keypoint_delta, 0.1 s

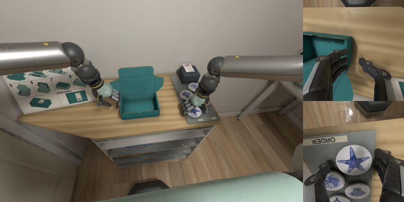R 252 583 414, -1 100 5, -99 -1 -12, 108, tips 0 -64 145, 23 62 147, 0 62 147, -23 62 147. L -207 506 404, 21 98 6, -97 21 -11, 26, tips 0 23 145, 23 -21 147, 0 -21 147, -23 -21 147. Base. Head -8 50. Camera 609, 0 77 64, 100 0 0

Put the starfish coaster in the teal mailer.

R501500499503500501494500500t500500499i500500500m500500500r500500500 L500500500496501499505499500t500500500i500500500m500500501r500500500 B500500500 E500500
